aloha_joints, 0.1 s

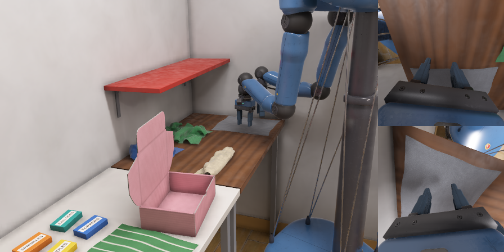R joints -11 5 105 0 -110 -34, 455 -141 77, 0 0 -100, -71 70 0, 50. L joints -24 4 106 -2 -111 -61, 419 68 77, 0 3 -100, 100 8 0, 50. Torso joints 722. Base. Camera -588 1535 642, 66 -69 -31, -73 -68 -5
[-0.428, 0.068, 1.853, -0.030, -1.932, -1.071, 0.53, -0.196, 0.091, 1.826, 0.002, -1.912, -0.595, 0.54, 0.722, 0.000, 0.000, 0.000]

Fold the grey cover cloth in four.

[-0.463, 0.055, 1.864, -0.021, -1.928, -1.005, 0.50, -0.170, 0.076, 1.845, 0.001, -1.915, -0.377, 0.51, 0.722, 0.000, 0.000, 0.000]
